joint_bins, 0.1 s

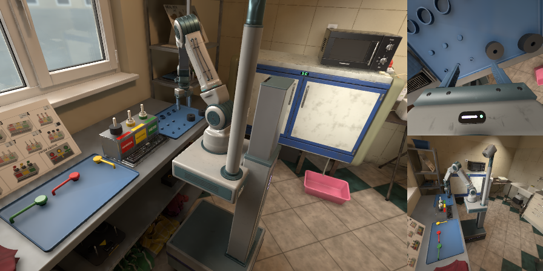R joints 8 30 -32 115 24 42 -37, 433 -250 925, -1 0 -100, -31 -95 0, 74. Torso joints 527. Base. Camera -289 777 1483, 41 -74 -52, -86 -51 5

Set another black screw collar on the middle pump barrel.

142 135 136 122 127 125 103 172 128 128 128 128
